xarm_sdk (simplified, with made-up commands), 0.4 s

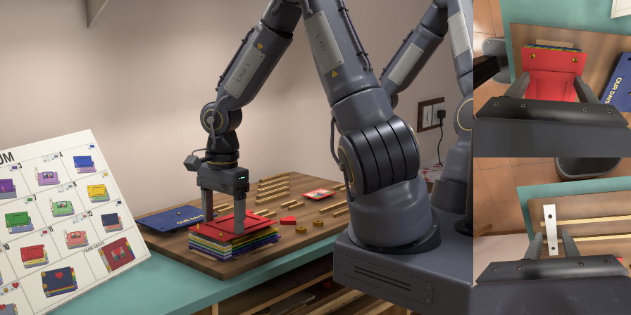R 382 -286 50, 0 0 -100, -1 100 0, 36. L 404 247 77, 0 1 -100, 100 1 0, 83. Base. Camera -524 1078 519, 71 -67 -24, -69 -73 -2
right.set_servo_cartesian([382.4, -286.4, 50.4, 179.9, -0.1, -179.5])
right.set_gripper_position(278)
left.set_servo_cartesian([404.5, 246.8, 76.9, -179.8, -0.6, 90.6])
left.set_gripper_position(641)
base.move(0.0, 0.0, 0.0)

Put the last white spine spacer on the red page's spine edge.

right.set_servo_cartesian([382.2, -286.2, 41.6, 179.8, 0.0, -179.6])
left.set_servo_cartesian([404.9, 246.8, 67.3, -179.8, -0.5, 90.7])
left.set_gripper_position(566)
base.move(0.1, 0.0, 0.0)
